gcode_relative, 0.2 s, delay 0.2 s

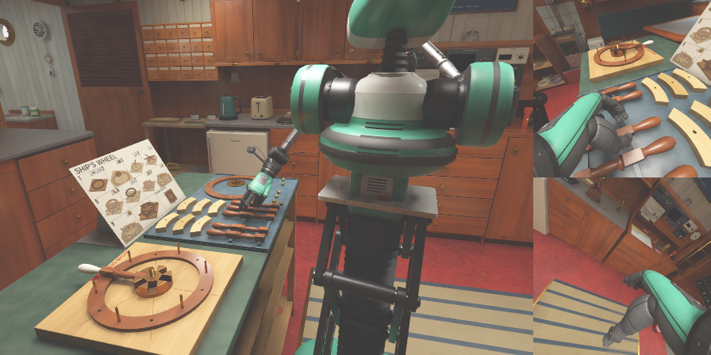R 596 13 471, 0 0 -100, 100 0 0, 96, tips 15 -12 123, 21 106 124, 4 106 125, -13 107 122, -28 104 102. L 54 464 68, -10 46 -88, 98 20 0, 26, tips 15 -26 124, 23 -68 126, 6 -67 125, -10 -41 66, -22 -39 60. Base. Camera -876 -70 558, 85 40 -34, 42 -91 -2

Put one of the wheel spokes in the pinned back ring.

T2 G91 G1 X0.0 Y0.0 Z0.0 A0.0 B0.0 C0.0 S25.8
